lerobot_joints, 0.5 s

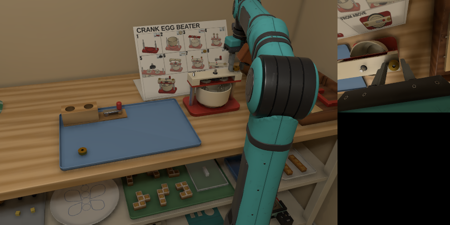R joints 18 0 94 0 86 154, 632 -189 163, 0 0 -100, 13 -99 0, 37. Camera -332 316 662, 80 -20 -57, -22 -97 3
{"j1.pos": 18.3, "j2.pos": 0.3, "j3.pos": 93.9, "j4.pos": 0.0, "j5.pos": 85.8, "j6.pos": 154.4, "grip.pos": 34}

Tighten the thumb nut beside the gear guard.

{"j1.pos": 18.3, "j2.pos": 0.2, "j3.pos": 94.1, "j4.pos": 0.0, "j5.pos": 85.5, "j6.pos": 83.8, "grip.pos": 34}
